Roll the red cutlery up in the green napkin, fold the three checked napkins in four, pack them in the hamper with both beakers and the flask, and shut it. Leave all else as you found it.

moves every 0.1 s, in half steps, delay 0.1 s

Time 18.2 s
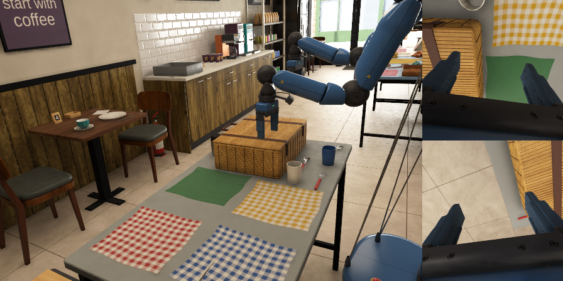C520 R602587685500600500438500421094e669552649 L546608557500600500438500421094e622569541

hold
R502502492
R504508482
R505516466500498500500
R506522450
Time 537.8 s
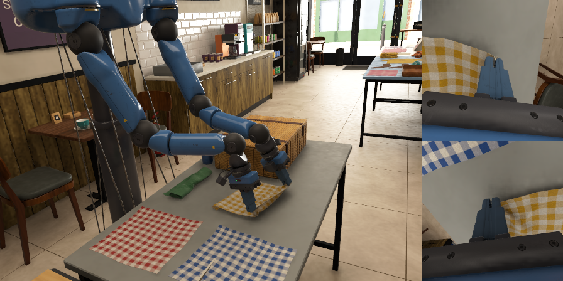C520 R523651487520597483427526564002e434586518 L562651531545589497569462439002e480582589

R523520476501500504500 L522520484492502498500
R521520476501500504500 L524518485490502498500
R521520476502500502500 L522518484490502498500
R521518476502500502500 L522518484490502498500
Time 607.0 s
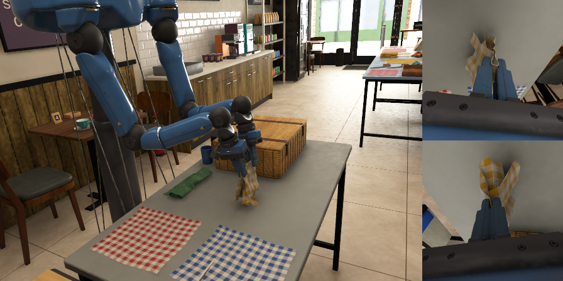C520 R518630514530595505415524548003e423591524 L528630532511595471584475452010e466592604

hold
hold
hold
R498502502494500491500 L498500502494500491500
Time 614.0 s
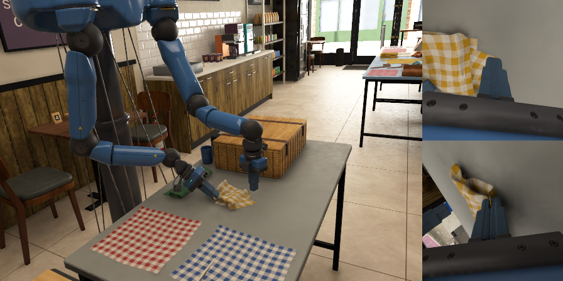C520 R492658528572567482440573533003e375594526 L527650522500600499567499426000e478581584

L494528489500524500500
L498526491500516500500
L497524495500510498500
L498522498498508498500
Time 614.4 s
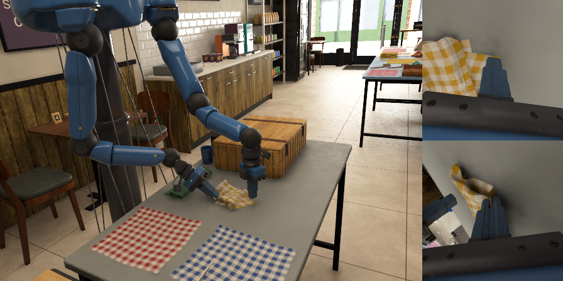C520 R492658528572567482440573533003e375594526 L526657519500600500552500415000e479579581

L500520500500506500500
L500516500500504500500
L500510500
hold
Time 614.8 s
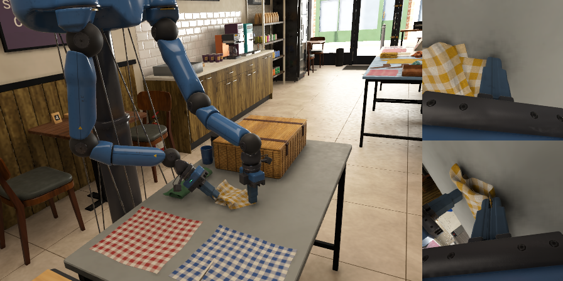C520 R492658528572567482440573533003e375594526 L526661519500600499548499412000e480578580

hold
L503502507500494500500
L504502511500490500500
L503502515500488500500
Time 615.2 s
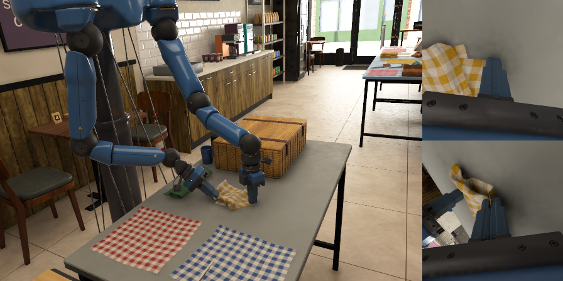C520 R492658528572567482440573533003e375594526 L526661519501600499550499414000e479578581

L505502517500486502500
L505502515500486502500
L503502515500486500500
L503502515502484500500
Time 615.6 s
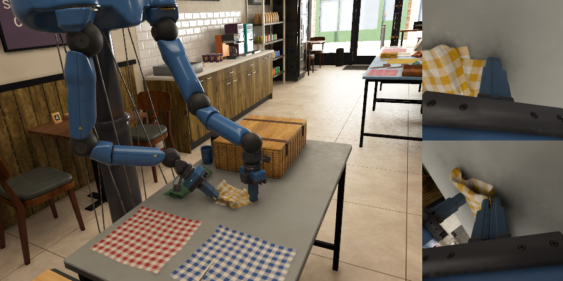C520 R492658528572567482440573533003e375594526 L527661522500600499557499418000e479580583

L503502517502484500500
L503502517500484500500
L501502516500484500500
L501502516500484500500
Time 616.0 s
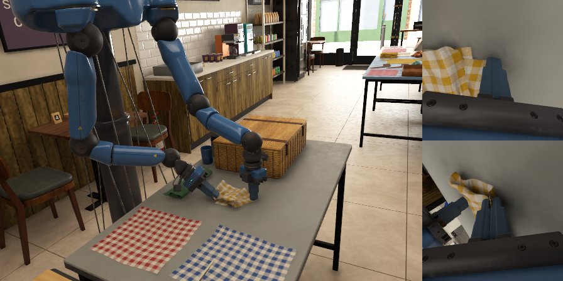C520 R492658528572567482440573533003e375594526 L528661525500600499567499426000e478581585

L501502516500484500500
L499502514500484500500
L499502514500484500500
L499502516502484500500
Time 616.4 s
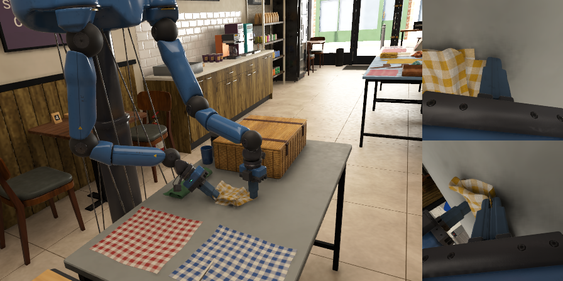C520 R492658528572567482440573533003e375594526 L528661528500600499575499434000e477583588

L497502516502484500500
L495502513500484500500
L495502513500484500500
L496502511500486500500
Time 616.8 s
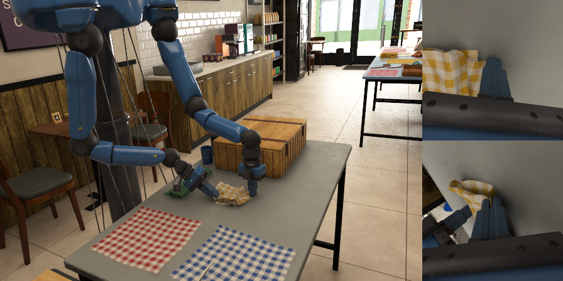C520 R492658528572567482440573533003e375594526 L527661531500600499583499444000e475585590

L496502509500488500500
L498502508
hold
hold
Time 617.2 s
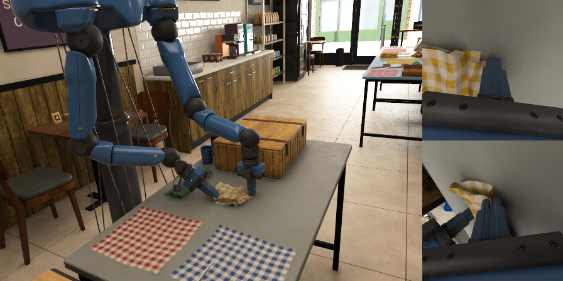C520 R492658528572567482440573533003e375594526 L527661533501600499587499451000e474586592

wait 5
L493502503
L491502506
L488502508
L488502508
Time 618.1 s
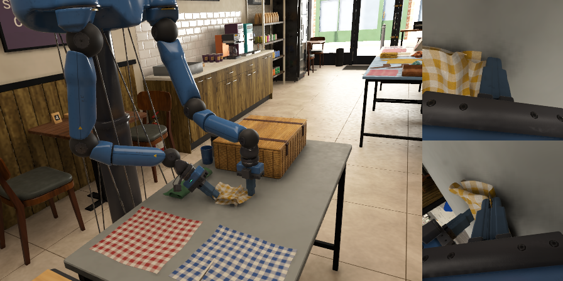C520 R492658528572567482440573533003e375594526 L526661534501600499587499451000e473587593

L488502510
L488502510
L488502508
L489502506
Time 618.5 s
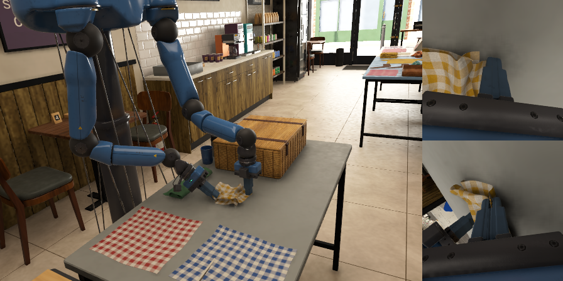C520 R492658528572567482440573533003e375594526 L523661536501600499587499451000e471588595

hold
hold
hold
L502502498
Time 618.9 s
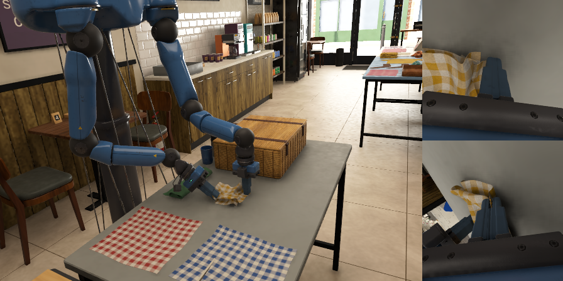C520 R492658528572567482440573533003e375594526 L522661537501600499587499451000e470589596

L507502495
L512502492
L512502492
L511500494
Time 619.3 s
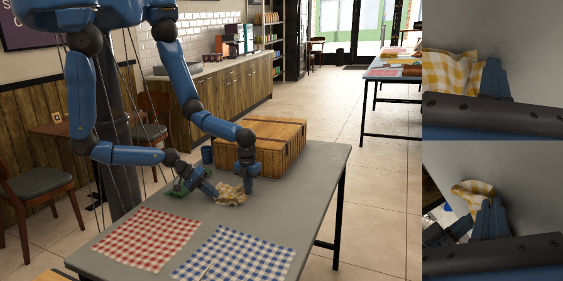C520 R492658528572567482440573533003e375594526 L524661536500600499587499451000e471588595

L511500494
hold
hold
hold
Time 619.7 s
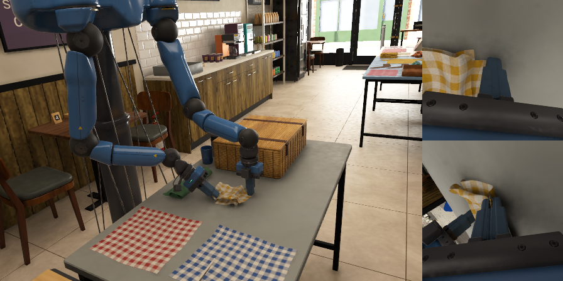C520 R492658528572567482440573533003e375594526 L525661535500600499587499451000e473587594

R500498500500500500505
R502496498 L500494500
R504496499500500500512 L500486500
R504494499 L500480500
R502492498500500502509 L500478502
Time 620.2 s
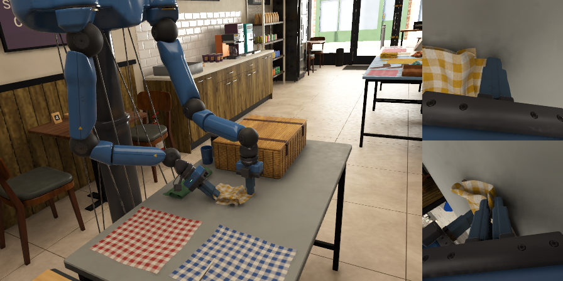C520 R493658528572567482440573533015e376594526 L525660535501600499587499451000e473587594

R498490500503500507500 L500478500
R491490502506500509500 L500480500
R485492505509500514500 L502480500
R480492508510500519505 L503480503500498500510
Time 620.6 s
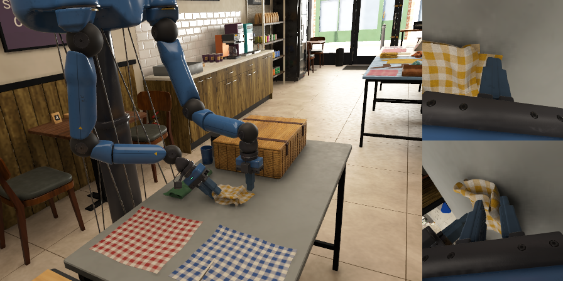C520 R492656528569570483437570535024e375594526 L525655535501600499587499451000e472587595

R478490510512502523500 L503480505500498500506
R480488506511502525500 L505480505500500500507
R485480501511502525500 L507480506
R491472496509502524500 L509482508500500500509
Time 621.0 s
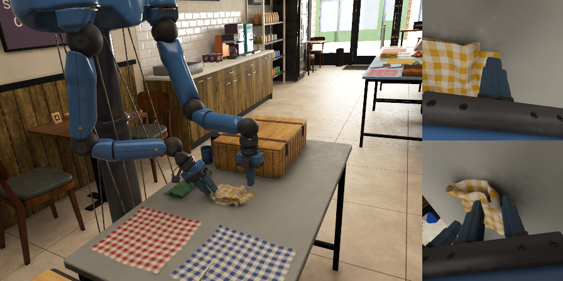C520 R488654530556582489427555541029e376594527 L526651536501600499587499451000e472588595

R498468489507502524500 L508484510
R503468486507502524500 L509484508
R506466483505502524500 L510484508
R510468480505502524500 L510484508500500500505
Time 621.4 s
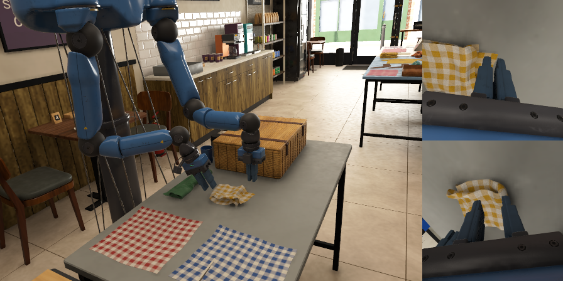C520 R487647528540591494419538545029e383595529 L528647537501600499587499451008e473588596

R518472475504502521500 L510482510
R525476470502502519500 L510484510
R531480468503502517500 L510484508
R536484465503502515500 L509484508502500500505
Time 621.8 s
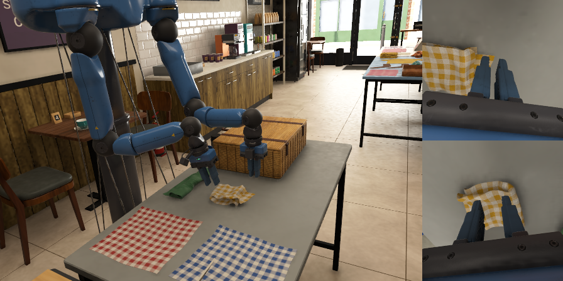C520 R491640521523597497415522547029e401596528 L531643540501600499587499451013e474588597

R538486465501502513500 L509484508
R538486467500500510500 L510484508500500500503
R538486465500500510500 L510482510
R538486465501500513500 L510482510
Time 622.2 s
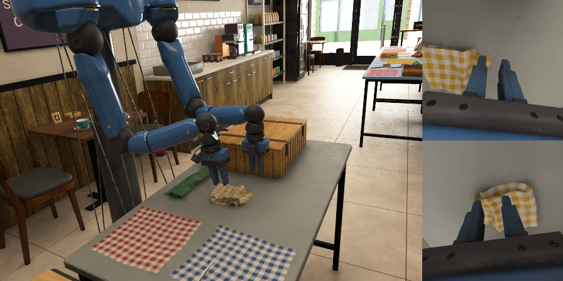C520 R499638515515599498413514548029e412594527 L533640541500600499587499451021e475587597

R538486467501500513500 L509484508
R538486467502502511500 L509484508500500500505
R534488466502502511500 L510484510
R531488472500500508500 L510484510
